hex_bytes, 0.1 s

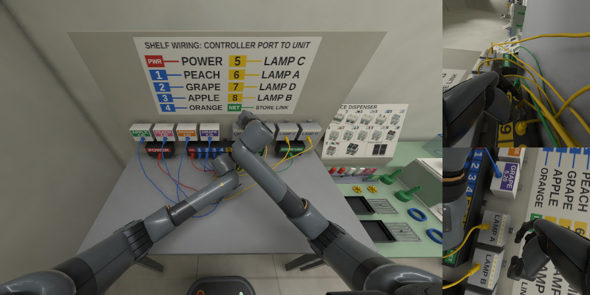R 136 366 510, 59 50 63, -68 -11 72, 16, tips 17 24 107, 26 69 109, 6 44 75, -13 40 67. L 117 556 495, 3 68 73, -97 20 -14, 8, tips 17 -29 124, 25 -64 125, 6 -44 75, -13 -41 67. Base. Camera 622, 0 70 71, 100 0 0

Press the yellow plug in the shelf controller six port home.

800800800800800800D388008008008008008008008008008008008007F98137BB800800800E60800800800800800800800800800800800800800800800
